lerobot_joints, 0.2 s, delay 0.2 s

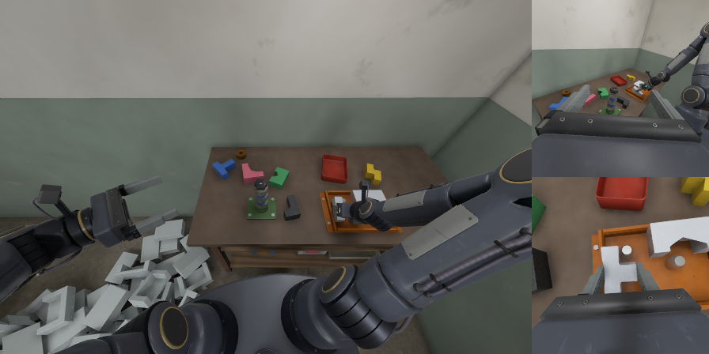R joints 53 16 15 138 -4 -16 148, 365 -374 53, 57 -9 -82, -18 -98 -2, 57. L joints 20 -15 -13 132 63 80 60, 316 175 348, 45 -88 -13, -88 -46 10, 110. Torso joints 511. Camera 46 -13 700, 63 -10 -77, -17 -99 0
{"right_j1.pos": 52.8, "right_j2.pos": 16.0, "right_j3.pos": 14.8, "right_j4.pos": 137.9, "right_j5.pos": -3.9, "right_j6.pos": -15.7, "right_j7.pos": 148.1, "right_grip.pos": 51, "left_j1.pos": 20.2, "left_j2.pos": -14.9, "left_j3.pos": -13.4, "left_j4.pos": 131.7, "left_j5.pos": 63.0, "left_j6.pos": 80.3, "left_j7.pos": 60.4, "left_grip.pos": 100, "t1.pos": 511.2}

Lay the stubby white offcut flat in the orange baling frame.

{"right_j1.pos": 16.8, "right_j2.pos": 13.5, "right_j3.pos": -18.9, "right_j4.pos": 131.9, "right_j5.pos": 16.2, "right_j6.pos": 1.9, "right_j7.pos": 136.2, "right_grip.pos": 51, "left_j1.pos": 20.2, "left_j2.pos": -14.8, "left_j3.pos": -13.4, "left_j4.pos": 131.6, "left_j5.pos": 63.0, "left_j6.pos": 80.4, "left_j7.pos": 60.4, "left_grip.pos": 100, "t1.pos": 511.3}
